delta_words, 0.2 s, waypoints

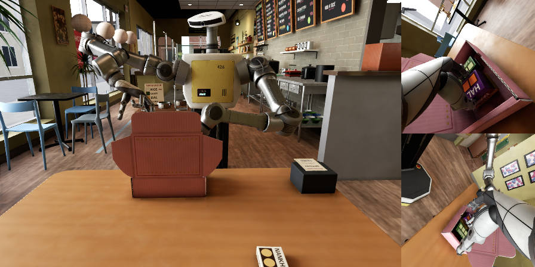R -260 210 979, 7 93 -36, 98 0 20, 104, tips 9 -10 133, 26 111 135, 7 112 136, -11 43 71. L -63 376 830, 0 94 -34, 100 0 -1, 53, tips 13 -16 134, 26 -84 135, 7 -85 135, -11 -47 60. Base. Camera 1193, 0 28 96, 100 0 0

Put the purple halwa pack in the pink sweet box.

R right 0 close 1t500500500i500501499m500500500r500500500 L up 1 close 15t499492499i500504500m500503500r500500500 B500500500
